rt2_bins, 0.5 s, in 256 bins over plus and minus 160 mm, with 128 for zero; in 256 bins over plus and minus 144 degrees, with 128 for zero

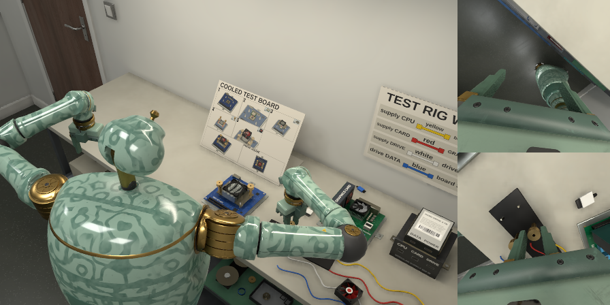R 390 -382 904, 0 0 -100, 77 -64 0, 29. L 396 340 1064, 0 0 -100, 0 -100 0, 110. Base. Camera -532 -437 1981, 73 22 -64, 27 -96 -2

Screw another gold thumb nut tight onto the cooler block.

0 128 128 128 128 128 128 218 128 128 128 128 128 128 0 128 128 128
